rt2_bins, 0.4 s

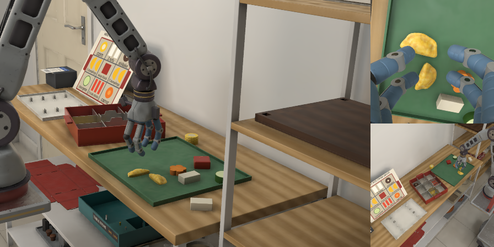R 718 -51 88, 3 5 -100, 94 33 5, 38, tips 18 -28 146, 18 26 147, -18 26 147, -18 -26 147. Base. Camera -50 -1326 657, 55 77 -31, 82 -57 4

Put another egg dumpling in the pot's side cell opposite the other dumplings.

0 133 84 126 120 134 61 177 128 128 128 128 128 128 128 128 128 128 128 128 128 128 128
